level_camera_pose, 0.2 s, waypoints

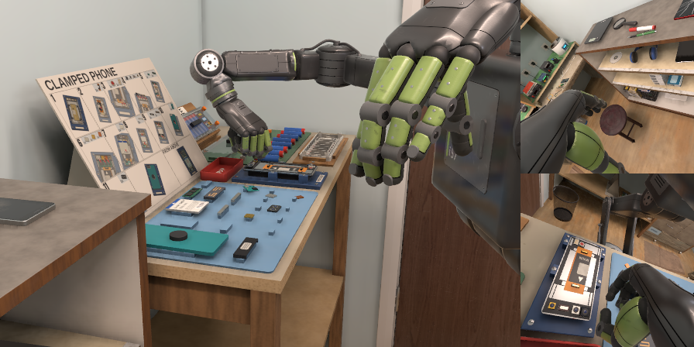R -22 330 1203, -2 99 16, 85 10 -52, 4, tips 17 33 107, 18 61 108, 7 43 74, -10 40 66, -21 39 60. L 126 111 428, 0 100 -1, 81 0 59, 96, tips 15 12 123, 21 -106 124, 4 -106 125, -13 -107 122, -28 -104 102. Base. Camera 388, 0 29 96, 100 -1 0
R495583551498599516585510448004t500500500i500500500m500500500r500500500l500500500 L531528357500600499581500559096t500500500i500500500m500500500r500500500l500500500 B500500500

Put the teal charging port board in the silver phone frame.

R494583547493598517595512472003t499499500 L532528357500600499581500558096
